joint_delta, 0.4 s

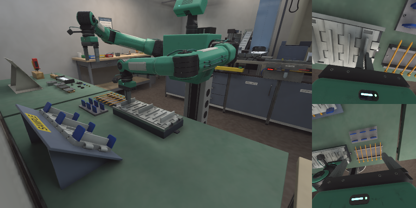R joints 114 56 -96 97 -75 102 -138, 576 -343 308, 0 0 -100, 0 -100 0, 110. L joints 86 -1 -95 90 -94 85 91, 488 -146 74, 0 0 -100, 1 -100 0, 5. Torso joints 603. Base. Camera 1035 563 409, -69 -62 -38, -66 75 0

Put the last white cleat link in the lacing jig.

L500500500500501501500521 B500500500
